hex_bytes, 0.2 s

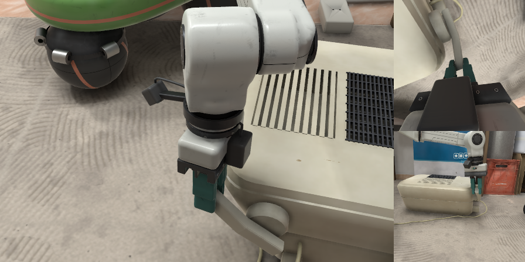R 12 476 343, -3 99 -13, -41 -13 -90, 20. Camera 653, -1 72 70, 100 1 0

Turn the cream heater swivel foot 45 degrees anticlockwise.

83B80279D7BD6D47D6FFF
